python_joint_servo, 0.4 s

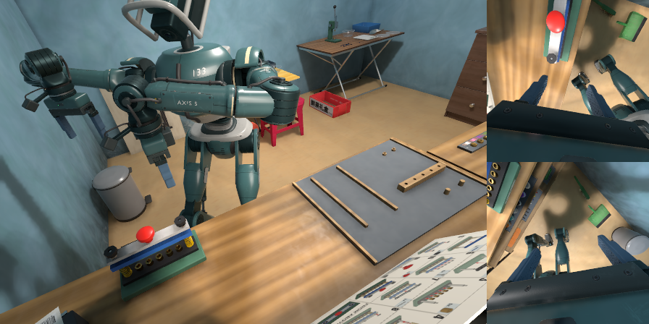R joints 130 65 -102 124 -62 100 -120, 329 -255 311, 0 0 -100, 0 -100 0, 110. L joints 96 22 -79 96 97 -103 23, 436 51 260, 0 0 -100, -79 -62 0, 75. Torso joints 307. Base. Camera 842 384 623, -76 -24 -60, -20 97 -13
right.servo_j([2.266, 1.127, -1.781, 2.165, -1.090, 1.753, -2.091])
right.gripper.move(0.110)
left.servo_j([1.680, 0.386, -1.372, 1.674, 1.699, -1.798, 0.409])
left.gripper.move(0.075)
torso.move(0.307)
base.move(0.000, 0.000, 0.000)

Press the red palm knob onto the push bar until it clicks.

right.servo_j([2.272, 1.123, -1.776, 2.159, -1.082, 1.761, -2.090])
left.servo_j([1.707, 0.393, -1.393, 1.678, 1.729, -1.787, 0.410])
torso.move(0.304)
